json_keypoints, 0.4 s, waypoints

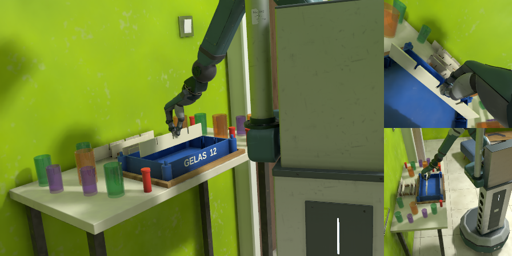R 205 531 101, 0 6 -100, 31 95 6, 0, tips 15 40 124, 21 53 126, 5 54 125. Base. Camera -996 -59 411, 89 39 -22, 39 -92 -8
{"arm": {"points": [204.6, 523.8, 221.0, 201.6, 522.0, 100.6, 207.8, 540.9, 101.9], "thumb": [14.8, 40.0, 124.4], "index": [20.9, 53.4, 125.7], "middle": [4.6, 53.8, 125.0]}, "base": [0.0, 0.0, 0.000]}

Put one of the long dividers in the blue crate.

{"arm": {"points": [203.6, 521.6, 217.5, 201.3, 520.7, 97.1, 207.5, 539.7, 98.5], "thumb": [16.8, 59.1, 116.5], "index": [19.8, 39.4, 119.7], "middle": [4.4, 47.9, 122.0]}, "base": [-0.2, 0.0, 0.000]}
